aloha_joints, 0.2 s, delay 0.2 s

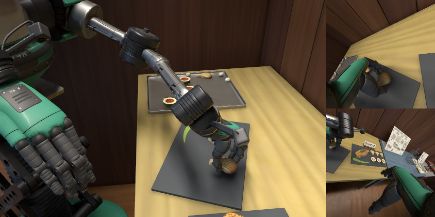R joints 84 63 -65 128 62 -87 61, 466 -183 226, 0 0 -100, 100 0 0, 96, tips 15 -12 123, 21 106 124, 4 106 125, -13 107 122, -28 104 102. L joints 75 8 -71 54 29 -103 108, 629 132 52, -1 1 -100, -34 -94 -1, 39, tips 15 -21 124, 23 -74 125, 6 -75 125, -10 -43 56, -22 -42 50. Torso joints 257. Base. Camera 773 -359 504, -47 72 -51, 85 52 -4
[1.316, 0.147, -1.240, 0.938, 0.508, -1.804, 1.880, 0.40, 0.015, -0.021, 0.124, 0.023, -0.074, 0.125, 0.006, -0.075, 0.125, -0.010, -0.043, 0.056, -0.022, -0.042, 0.050, 1.472, 1.104, -1.134, 2.234, 1.078, -1.519, 1.061, 1.00, 0.015, -0.012, 0.123, 0.021, 0.106, 0.124, 0.004, 0.106, 0.125, -0.013, 0.107, 0.122, -0.028, 0.104, 0.102, 0.257, 0.000, 0.000, 0.000]

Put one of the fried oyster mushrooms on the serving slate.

[1.308, 0.149, -1.240, 0.938, 0.504, -1.795, 1.887, 0.25, 0.015, -0.031, 0.122, 0.023, -0.070, 0.125, 0.006, -0.070, 0.124, -0.010, -0.043, 0.056, -0.021, -0.042, 0.051, 1.472, 1.104, -1.134, 2.234, 1.078, -1.518, 1.061, 1.00, 0.015, -0.012, 0.123, 0.021, 0.106, 0.124, 0.004, 0.106, 0.125, -0.013, 0.107, 0.122, -0.028, 0.104, 0.102, 0.257, 0.000, 0.000, 0.000]
